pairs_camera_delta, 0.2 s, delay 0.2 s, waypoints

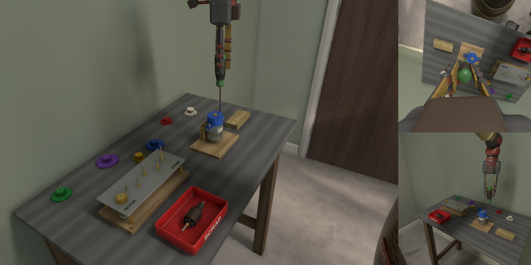R 65 -198 826, 3 83 55, -23 54 -81, 32. Camera 550, -3 -84 -55

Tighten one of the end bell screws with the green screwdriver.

position x=+0 y=-5 z=-1 rotation rx=-1.5 ry=-31.3 rz=-20.7 grip=-32
